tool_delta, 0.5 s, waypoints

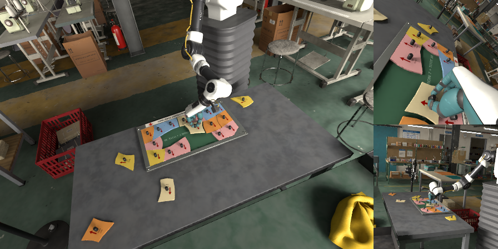R -50 696 654, -4 100 0, -100 -4 -7, 3, tips 15 32 125, 16 56 126, 7 44 65, -10 41 59, -22 41 53. Base. Camera 737, -9 72 69, 99 13 0

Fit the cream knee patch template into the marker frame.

R498496508499500499497t501508498i502491498m500500500r500500501l501499501 B500500500
